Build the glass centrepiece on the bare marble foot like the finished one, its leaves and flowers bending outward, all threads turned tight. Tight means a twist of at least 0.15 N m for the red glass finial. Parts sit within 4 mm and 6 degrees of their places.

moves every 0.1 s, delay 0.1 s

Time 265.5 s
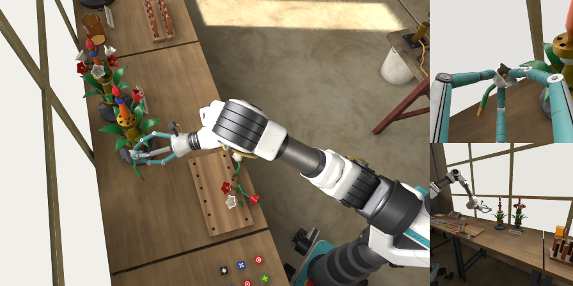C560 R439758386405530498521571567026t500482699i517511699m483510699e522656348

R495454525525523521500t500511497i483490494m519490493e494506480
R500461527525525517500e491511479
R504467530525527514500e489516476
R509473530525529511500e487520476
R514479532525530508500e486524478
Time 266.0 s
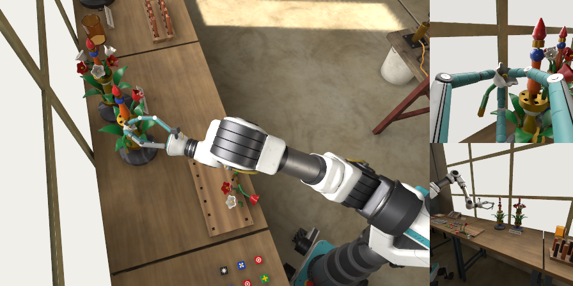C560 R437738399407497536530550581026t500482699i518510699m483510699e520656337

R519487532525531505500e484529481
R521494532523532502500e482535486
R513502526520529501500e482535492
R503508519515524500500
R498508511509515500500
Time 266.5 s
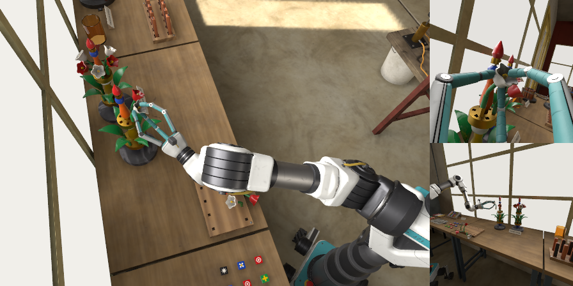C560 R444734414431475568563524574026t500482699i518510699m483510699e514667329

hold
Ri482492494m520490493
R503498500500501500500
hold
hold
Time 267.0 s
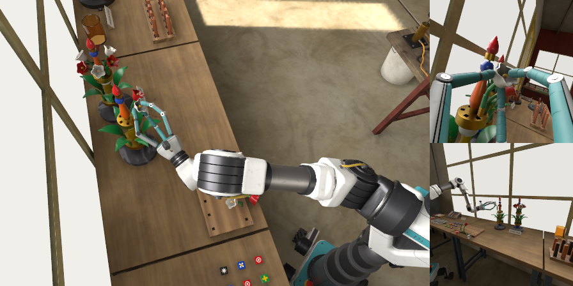C560 R444736416438471573570520568026t500482699i517511699m483510699e512673328

R497501503500501500500
R493504505500503500500
R493505505
R496502503
hold
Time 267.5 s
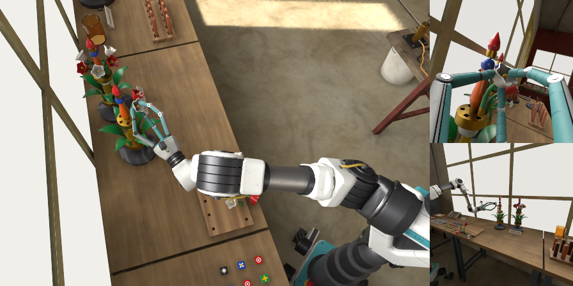C560 R442737417440471574572520566026t500482699i517511699m483510699e511675329

hold
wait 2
R501499500
R502501500
R502503500
R502504501
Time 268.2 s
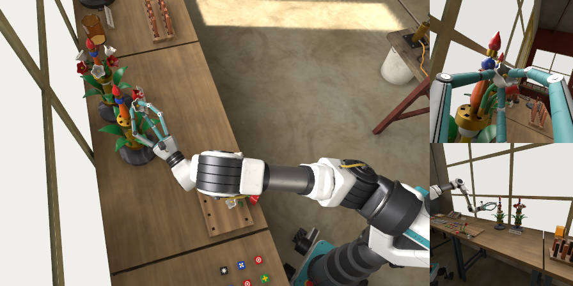C560 R441737418440471574572520566026t500482699i517511699m483510699e511675329

R502504501
hold
R502501500
hold
hold
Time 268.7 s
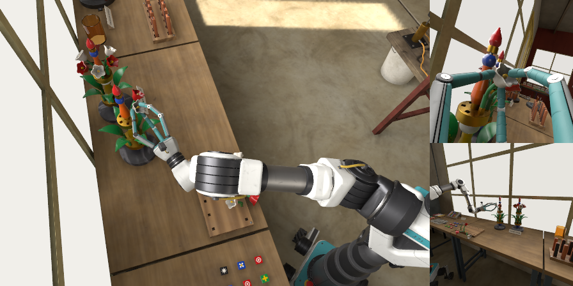C560 R441739418440471574572520566026t500482699i517511699m483510699e510677329

hold
R502500500
R502503500
R502505500e496509508
R502505501501499500500i482491493m520491492
R503503505501493500500
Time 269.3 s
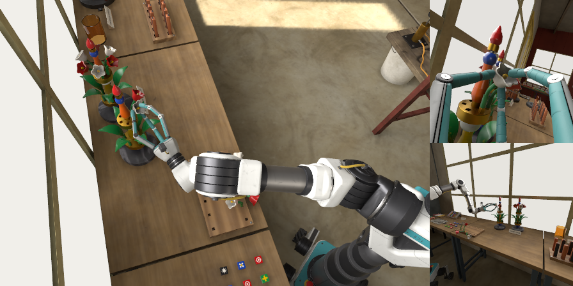C560 R441741418440471574572520566026t500482699i517511699m483510699e509678330

R506500511501485500500
R508499516500478500500e495514518
R509499519500475500500e494517525
R508499520499473500500
R506499520500473500500
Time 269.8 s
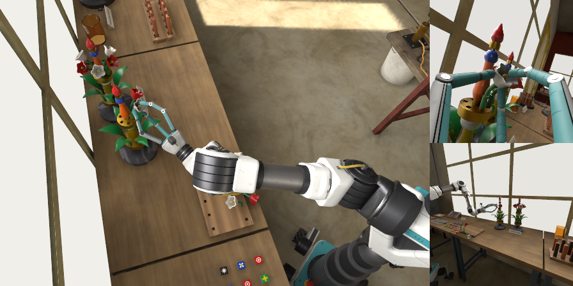C560 R442742421425470560557519580026t500482699i517511699m483510699e508682334

R504499518500476500500
R503498515500480500500
R502498509500487500500
hold
R502498498500501500500
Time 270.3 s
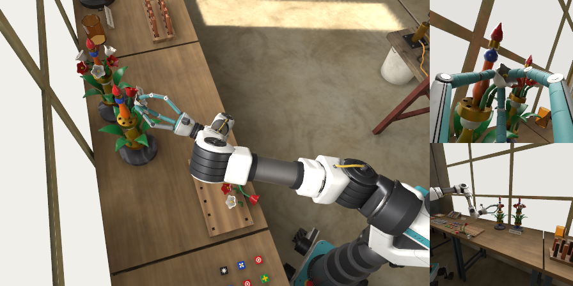C560 R442742426410471533528520594026t500482699i517511699m483510699e506691345

R502498496500505500500
R502498495
Rt499508498i487493495m515494495
Rt500503500i495498499m505498499
Rt500499500i500501500m499500500
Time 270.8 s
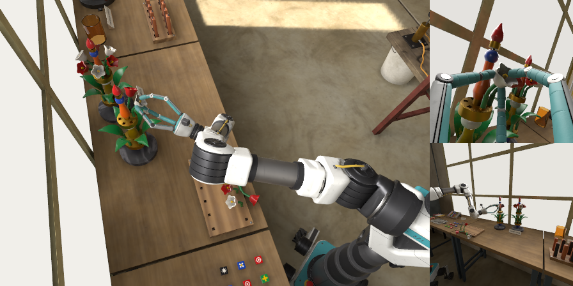C560 R442742425411471535530520593026t500482699i517511699m483510699e506690344

Rt500499500i501501500m499500500
Rt500498500i501501500m499500500
Rt500498500i502501500m499501500
Rt500494500i505502500m496503500
Rt500493500m495503500
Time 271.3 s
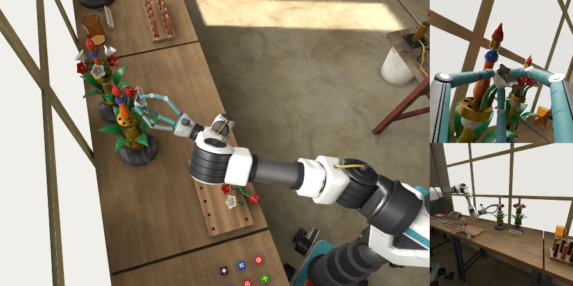C560 R442742425411471535530520593031t500480699i519512699m480511700e506690343

hold
Rm499501500
hold
hold
R513502496
R525505492500501500500m500499500e500503506
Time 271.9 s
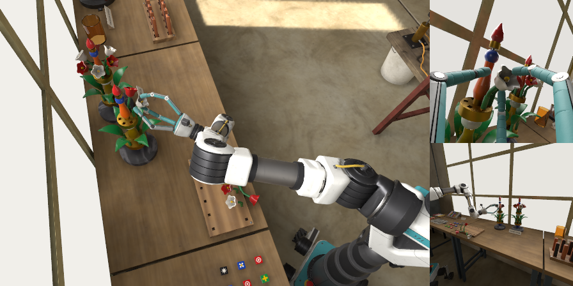C560 R442742425411471535530520593043t500473699i524514699m476515700e506690343

R537508487498501496500e501496500
R542507484496501490500t500497500i503501500m498501500
R546502480491502480500t500494500i505503500m495503500
R549497478488504471500m496503500
R548493476485506465500e522450431
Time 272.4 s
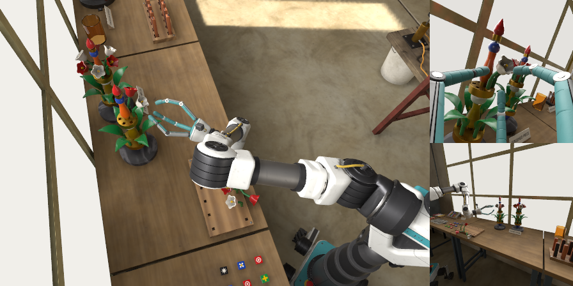C560 R457746419408487538535521591050t500468699i527516699m473516700e507686339

R545493477484507462500e532444431
R540495477484508461500e543439437
R536498478485508461500
R531500478486509462500
R527502480488509464500
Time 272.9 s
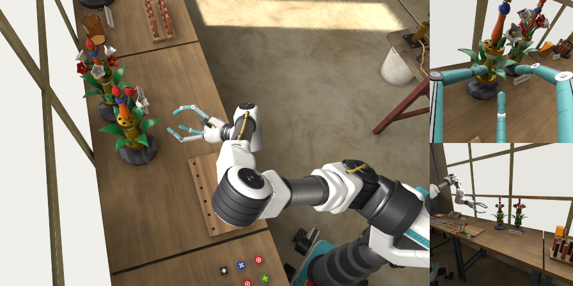C560 R475749409421545542554517583054t500467699i529517699m471517700e521662310

R522502483490509467500
R516502486493507472500e541456507
R509500489495506477500e518487492
R506502488495505479500e493523469
R506508482494507475500e473557449
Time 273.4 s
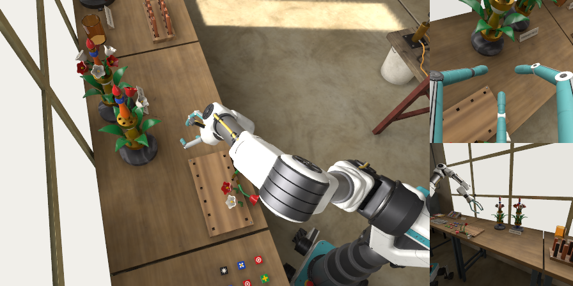C560 R485753401452578540566502575054t500467699i529517699m471517700e542640306

R511516475492510467500e462578446
R515522472491513461500
R517527471492514459500
R517530471492514459500
R515534470493513460500e464563510
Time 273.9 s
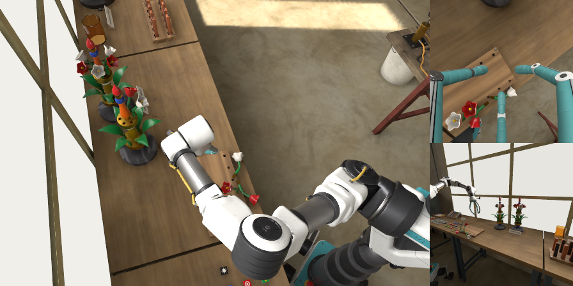C560 R492762391496594534571479567054t500467699i529517699m471517700e530667287

R514538468493513460500e465559520
R513541467494512460500e466561527
R513544467495512459500e467566533
R514547467496511459500e469570539
R516546472497510461500
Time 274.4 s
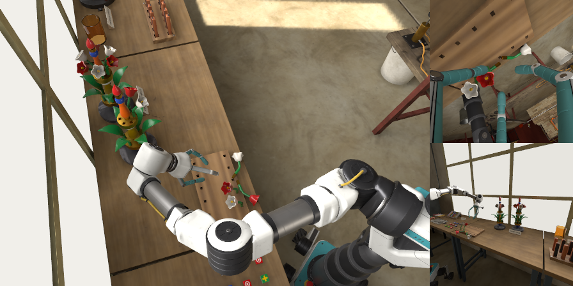C560 R501779375561577520556441557054t500467699i529517699m471517700e516694293

R518542478497509465500
R515528487498507475500
Re495535521
hold
hold
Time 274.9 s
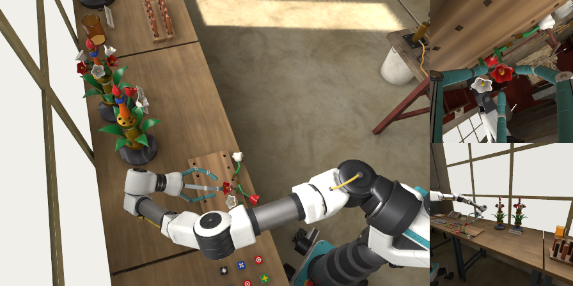C560 R508791367588547511534423554054t500467699i529517699m471517700e509719305

hold
R510503502
R518507503499500501500
R525511504
R526511503
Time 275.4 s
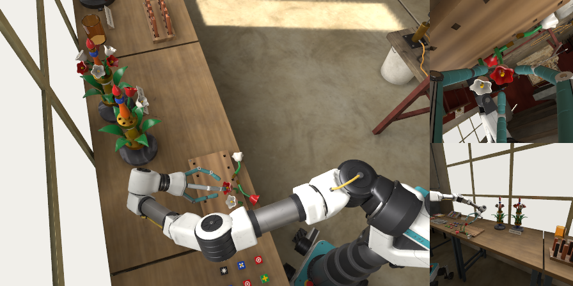C560 R512793368588547510535424555054t500467699i529517699m471517700e510720304

R524510503
R520509503e501505499
R514505502
hold
hold
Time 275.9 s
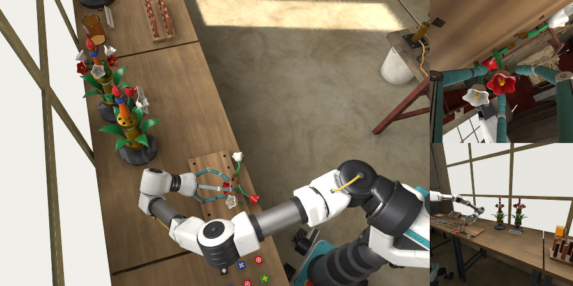C560 R519797369587548510535424555054t500467699i529517699m471517700e511721301

Rt500502500i498498500m503498500
Rt500504500i496497500m505497500
Rt500504500
Rt500504500i496498500m505497500
Rt500504500i496498500m505497500
Rt500504500i496498500m505497500
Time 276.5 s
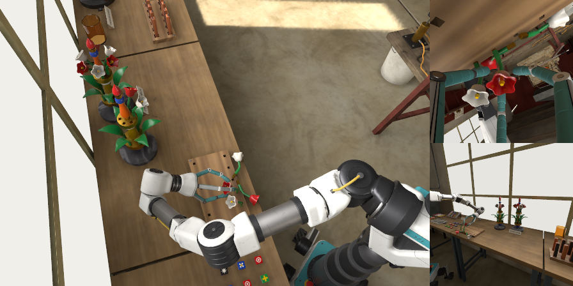C560 R520797369587548510535424555044t500471699i525514699m477514700e511721301

Rt500504500i496498500m505497500
Rt500504500i496498500m505497499
Rt500504500i496498500m505497500
Rt500504500i501500500m501499500
Rt500504501i501500500
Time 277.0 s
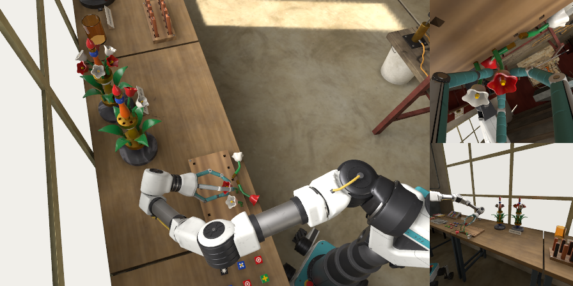C560 R520797369587548510535424555031t500478699i520512700m482510700e511721301

Rt500504500
Rt500505500
Rt500504499i494497499m507496498
Rt500508497i487493496m514492495
Rt500512495i480489493m519489492
